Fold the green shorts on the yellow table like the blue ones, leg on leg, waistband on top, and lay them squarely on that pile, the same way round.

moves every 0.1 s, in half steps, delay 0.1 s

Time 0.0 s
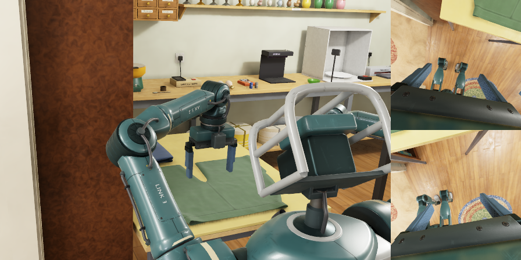C519 R601634532500600500590500544110e664585491 L516617508501600500590499543110e472576448

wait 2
B500498501
B500496503
B499494504
B499492505
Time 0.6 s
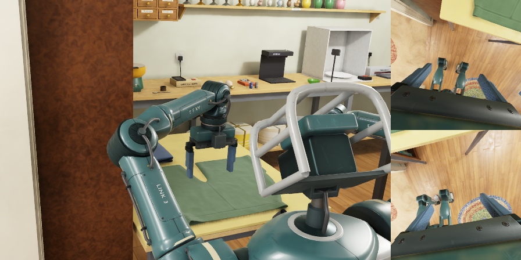C519 R602634532500600500590500544110e665585492 L517617508501600500590499544110e473576448

B499490507
B499488508
B499486509
B499484511
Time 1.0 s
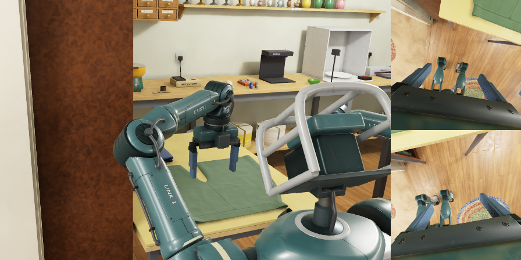C519 R603634534500600500589500546110e667585495 L519617509501600500589499546110e476576448

B499482512
B498481513
B498479514
B498477516
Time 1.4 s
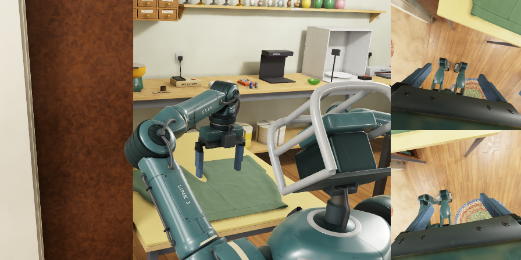C519 R606634539500600500587500549110e671585501 L523617510501600500587499549110e482576448

B498476517
B498474517
B498472518
B498471520
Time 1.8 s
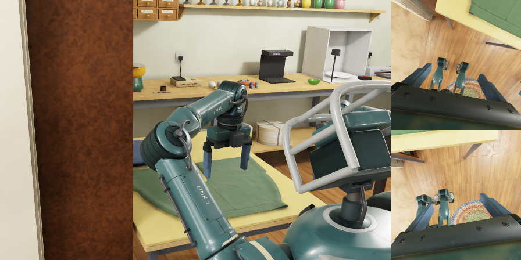C519 R610634544500600500584500554110e676585510 L528616511501600500585499553110e490576447

B498470521
B498468521
B497466522
B497466523
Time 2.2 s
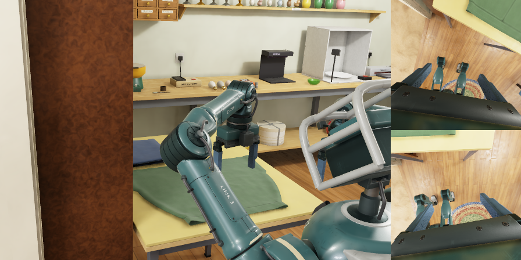C519 R614634552500600500581500559110e682585521 L535617514501600500581499558110e500576448

B497465524
B498464525
B498462526
B498461526
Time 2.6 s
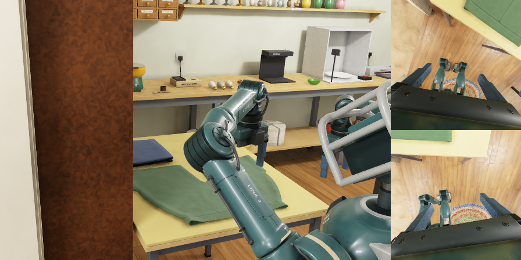C519 R618634561500600500576500564110e689585535 L542616517501600500577499564110e512576449

B497461526
B497460527
B497460527
B497459527
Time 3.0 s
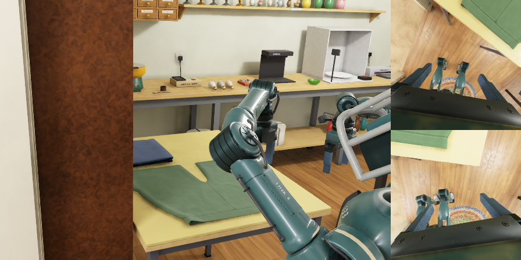C519 R622634571500600500571500570110e694585551 L549616522501600500571499570110e525576451

B497459528
B497458529
B497458528
B497458528
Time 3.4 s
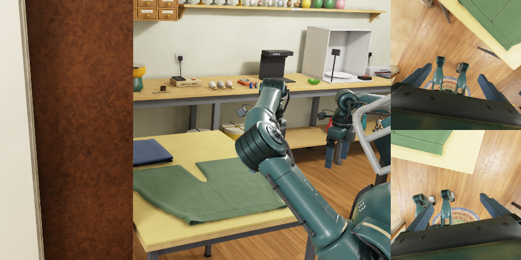C519 R625634582500600500565500576110e699585568 L557617527501600500565499576110e538576454

B498458528
B498458528
B497458528
B497459528
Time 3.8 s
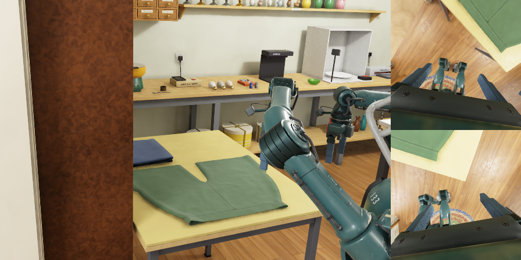C519 R628634594500600500559500581110e702585586 L564617533501600500559499581110e552576459

B497459528
B497459528
B497459527
B497460527
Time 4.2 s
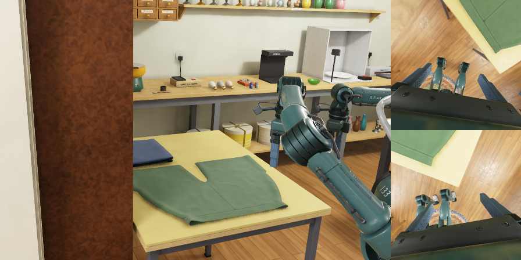C519 R629634605500600500552500586110e704585603 L571617539501600501552499585110e564576464

B498461526
B498462526
B497463525
B497464524
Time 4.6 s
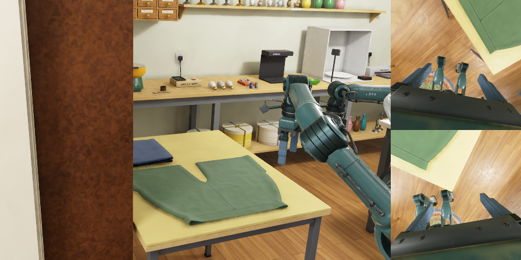C519 R629634616500600500545500589110e704585620 L576617546501600501545499589110e576576471

B497465524
B498466523
B498468522
B498469521
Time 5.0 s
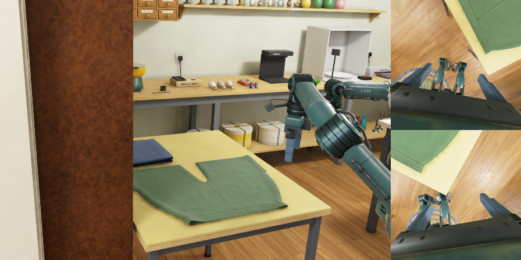C519 R629634626500600500539500592110e704585635 L581616552500600501539499592110e586576477

B498470520
B498471519
B498473518
B498474518
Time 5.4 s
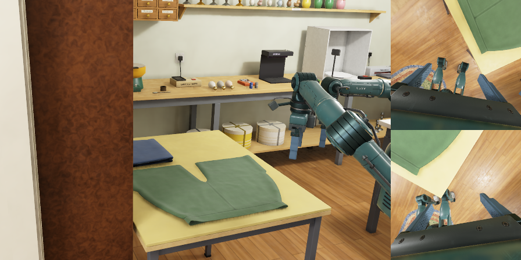C519 R628634634500600500533500594110e702585648 L585617558500600501534499594110e594576483

B498476517
B498478515
B498480513
B498481512
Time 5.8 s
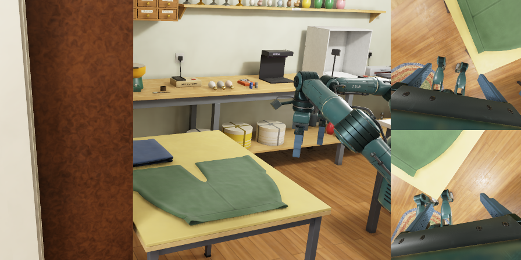C519 R627634640500600500529500596110e700585658 L587617562500600501529499596110e600576488

B498483512
B499485510
B499487509
B499489508
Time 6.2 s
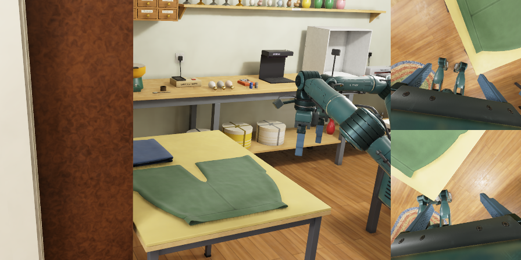C519 R627634645500600500525500597110e699585665 L589616565500600501526499597110e605576492

B499491506
B500493505
B500495503
B500496502
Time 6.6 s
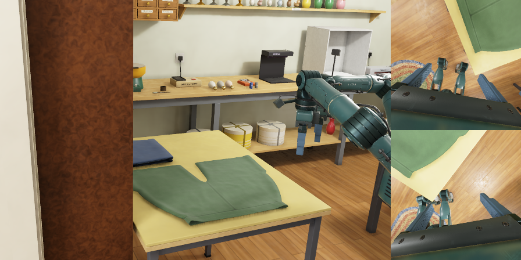C519 R626634647500600500524500597110e698585669 L590616567500600501524499597110e607576494

hold
B499495504
B498487509
B498478515
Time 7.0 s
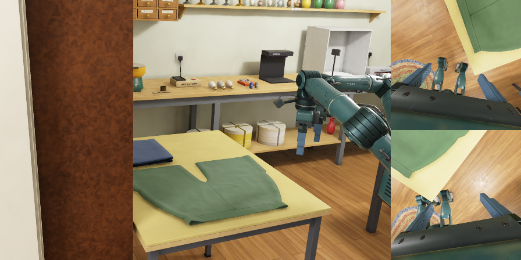C519 R626634648500600500523500597110e697585671 L590617567500600501523499597110e608576495

B498473518
B498473518
B498477516
B499485511
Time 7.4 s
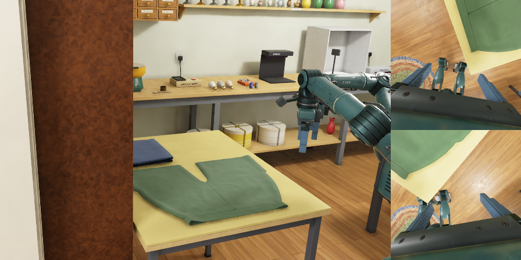C519 R624634655500600500518500598110e695585680 L593617573500600501519499598110e614576501

hold
hold
B500500500
B500498501
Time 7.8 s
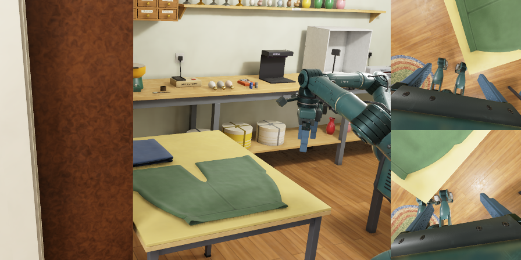C519 R623634656500600500517500599110e693585684 L593617574500600501517499599110e616576503

B500496502
B499495503
B499494504
B499494505
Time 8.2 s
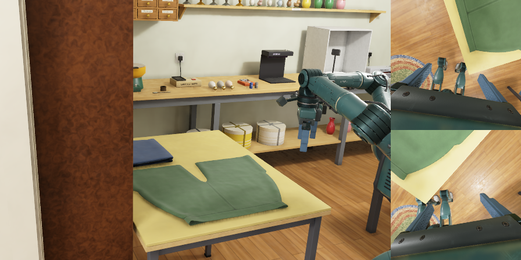C519 R623634658500600500516500599110e693585685 L593617575500600501516499599110e616576504

B500493505
B500493505
B499492505
B499491506
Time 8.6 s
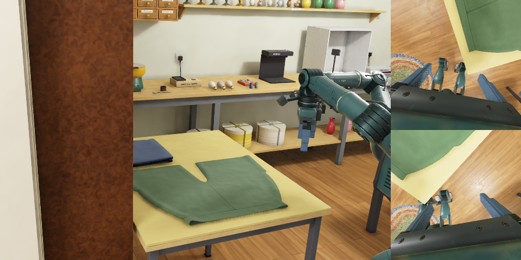C519 R622634659500600500514500599110e692585688 L594617576500600501515499599110e618576506

B499490507
B499490507
B499490507
B499490507
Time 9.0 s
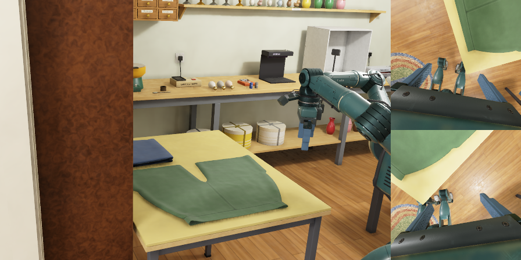C519 R622634662500600500513500599110e690585692 L595617578500600501513499599110e620576508

B499489507
B499489507
B499489508
B499489508
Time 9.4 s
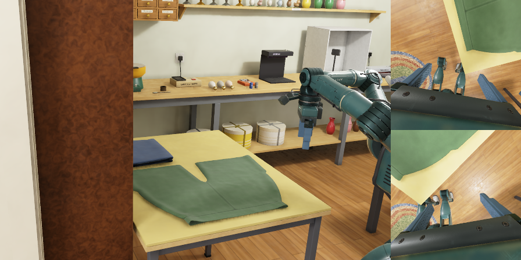C519 R621634665500600500510500599110e689585696 L596616580500600501511499599110e622576511

B499489508
B499489507
B499489507
B499490507
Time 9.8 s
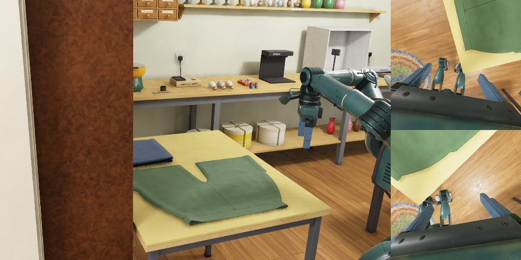C519 R619634668500600500508500600110e687585700 L596617583500600501509499600110e625576514

B499491507
B499491506
B500491506
B500492505
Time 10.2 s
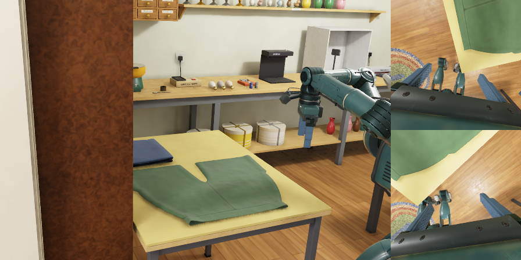C519 R618634670500600500506500600110e685585704 L597616585500600501507499600110e627576516

B499493505
B499494504
B499494504
B500495503
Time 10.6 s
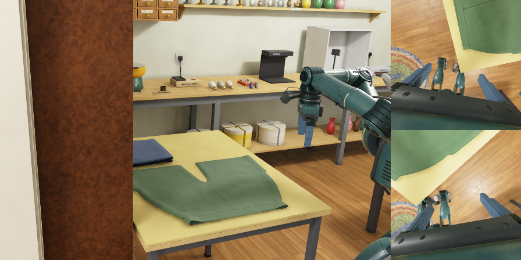C519 R618634672500600500505500600110e684585707 L597616586500600501505499600110e628576518

B500496503
B500497502
hold
hold
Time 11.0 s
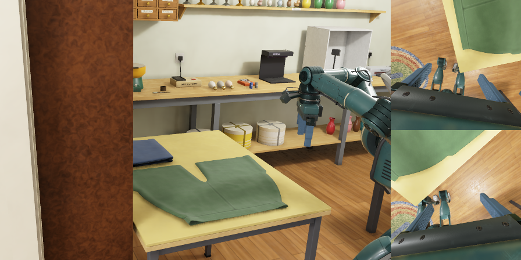C519 R617634673500600500504500600110e683585709 L597617587500600501505499600110e629576520

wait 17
B500499501
B498496503
B496491506
B494486509
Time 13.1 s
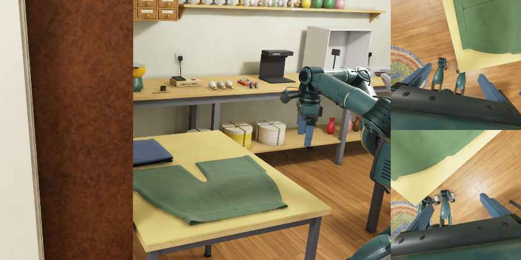C519 R617634673500600500504500600110e683585709 L598617587500600501504499600110e629576520

B492481511
B490477514
B488473517
B487469519
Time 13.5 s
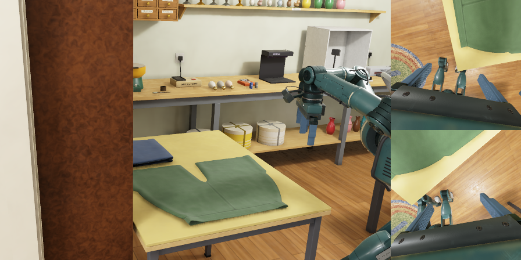C519 R618634678500600500501500600110e682585716 L601617591500600501501499600110e635576525

B487467521
B486465522
B485463523
B484461524
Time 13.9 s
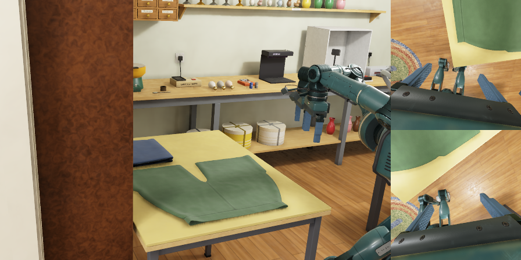C519 R619634686500600500495500600110e681585728 L607617599500600501495499600110e645576535

B484461525
B484462525
B485463524
B485464522
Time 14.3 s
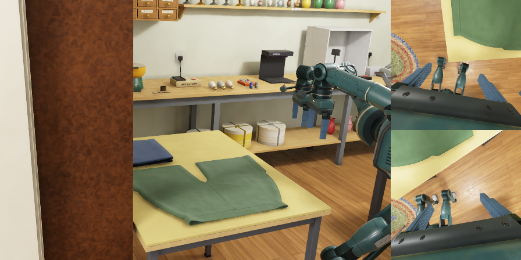C519 R619634696500600500487500599110e678585742 L614617608500600501488499599110e656576547

B486466521
B487469520
B488472518
B490476515
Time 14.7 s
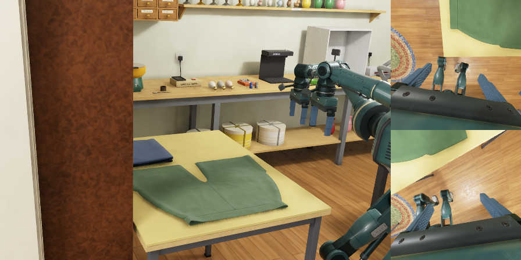C519 R619634705500600500481500598110e674585755 L619616617500600501482499598110e665576558

B492480513
B493484510
B495489507
B497494504
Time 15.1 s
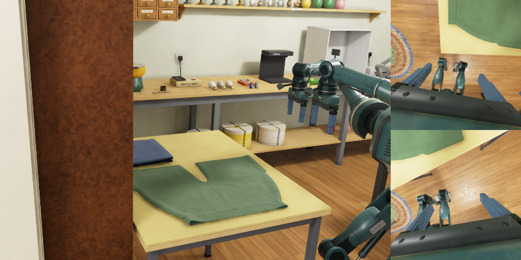C519 R618634710500600500477500597110e672585763 L622617622500600501478499597110e670576566

B499497502
B500497501
B501494503
B502490506
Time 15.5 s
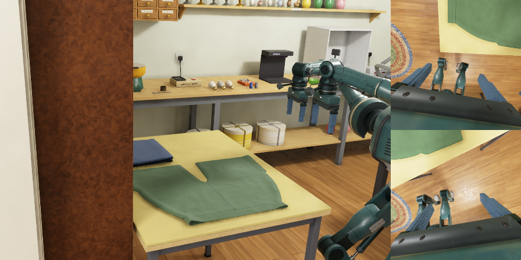C519 R618634711500600500476500597110e671585764 L623617623500600501477499597110e671576568

B502486508
B502483510
B502480511
B502477513
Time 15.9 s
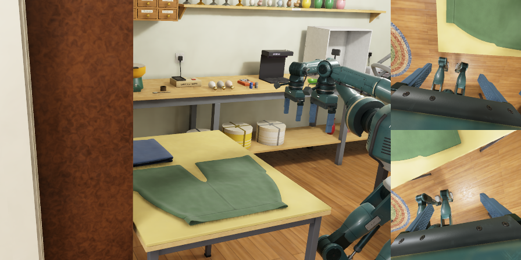C519 R615634714500600500474500597110e667585768 L621617626500600501475499597110e671576571

B503474515
B503471517
B504469518
B504467519
